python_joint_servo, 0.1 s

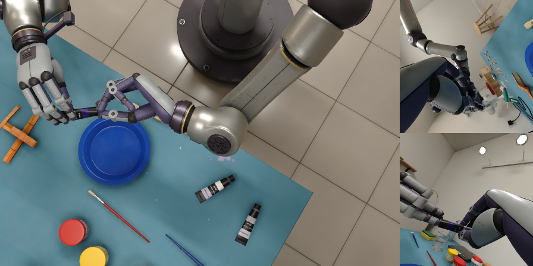R joints -3 68 70 -71 -60 37, 744 36 938, 37 78 -50, 35 39 85, 3, tips 16 39 137, 23 58 138, 5 58 138, -12 57 133. L joints 10 55 86 -100 -67 -51, 694 84 933, 80 -60 -10, 60 80 1, 0, tips 16 -42 136, 24 -65 138, 5 -50 133, -11 -28 70. Camera 716 345 1683, -13 -10 -99, -61 79 0
right.servo_j([-0.047, 1.193, 1.220, -1.245, -1.048, 0.651])
right.gripper.move(0.003)
right.move_thumb(0.016, 0.039, 0.137)
right.move_index(0.023, 0.058, 0.138)
right.move_middle(0.005, 0.058, 0.138)
right.move_ring(-0.012, 0.057, 0.133)
left.servo_j([0.180, 0.964, 1.501, -1.752, -1.168, -0.886])
left.gripper.move(0.000)
left.move_thumb(0.016, -0.042, 0.136)
left.move_index(0.024, -0.065, 0.138)
left.move_middle(0.005, -0.050, 0.133)
left.move_ring(-0.011, -0.028, 0.070)

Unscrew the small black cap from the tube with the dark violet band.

right.servo_j([-0.047, 1.192, 1.221, -1.242, -1.052, 0.655])
right.gripper.move(0.000)
right.move_thumb(0.019, 0.064, 0.127)
right.move_index(0.022, 0.041, 0.130)
right.move_middle(0.005, 0.054, 0.136)
right.move_ring(-0.011, 0.051, 0.130)
left.servo_j([0.176, 0.955, 1.513, -1.747, -1.165, -0.887])
left.move_thumb(0.016, -0.041, 0.136)
left.move_index(0.024, -0.066, 0.138)
left.move_middle(0.005, -0.052, 0.134)
